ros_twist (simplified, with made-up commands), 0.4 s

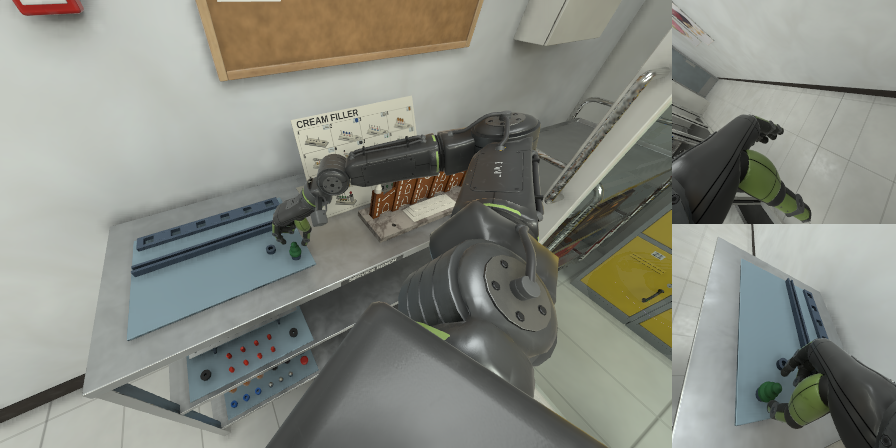R 410 -327 74, -1 0 -100, 84 55 -1, 23, tips 15 20 125, 15 73 125, 7 43 74, -10 40 66, -22 39 60. L 269 482 255, 0 0 -100, -85 -53 -1, 96, tips 15 12 123, 21 -106 124, 4 -106 125, -13 -107 122, -28 -104 102. Base. Head -52 46. Camera 70 -64 563, 43 -55 -72, -79 -61 0

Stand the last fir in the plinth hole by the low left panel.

right_twist: {linear: {x: 0.000, y: 0.000, z: -0.055}, angular: {x: 0.00, y: -0.01, z: -0.01}}
right_gripper: {position: 0.023}
right_thumb: {thumb_x: 0.000, thumb_y: 0.000, thumb_z: 0.000}
right_index: {index_x: 0.000, index_y: 0.000, index_z: 0.000}
right_middle: {middle_x: 0.000, middle_y: 0.000, middle_z: 0.000}
right_ring: {ring_x: 0.000, ring_y: 0.000, ring_z: 0.000}
right_little: {little_x: 0.000, little_y: 0.000, little_z: 0.000}
left_twist: {linear: {x: 0.000, y: 0.000, z: 0.000}, angular: {x: 0.00, y: 0.00, z: 0.00}}
left_gripper: {position: 0.096}
left_thumb: {thumb_x: 0.000, thumb_y: 0.000, thumb_z: 0.000}
left_index: {index_x: 0.000, index_y: 0.000, index_z: 0.000}
left_middle: {middle_x: 0.000, middle_y: 0.000, middle_z: 0.000}
left_ring: {ring_x: 0.000, ring_y: 0.000, ring_z: 0.000}
left_little: {little_x: 0.000, little_y: 0.000, little_z: 0.000}
cmd_vel: {linear: {x: 0.000, y: 0.000}, angular: {z: 0.000}}
head: {pan: 0.00, tilt: 0.00}
